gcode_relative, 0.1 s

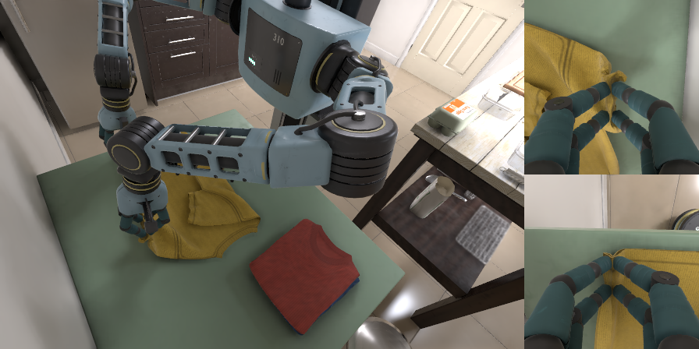R 493 -138 40, 19 0 -98, -98 0 -19, 0, tips 19 -6 132, 19 9 131, -19 9 132, -19 -7 133. L 539 153 87, 16 -4 -99, 96 -23 17, 0, tips 19 6 131, 19 -8 131, -19 -9 132, -19 7 132. Base. Camera 568 471 596, -49 -43 -76, -77 62 14

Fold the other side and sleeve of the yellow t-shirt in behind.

T1 G91 G1 X-2.4 Y-1.0 Z1.9 A0.1 B-1.0 C0.0 S0.0
T2 G91 G1 X-8.8 Y0.2 Z3.8 A-0.1 B-1.0 C1.7 S0.0
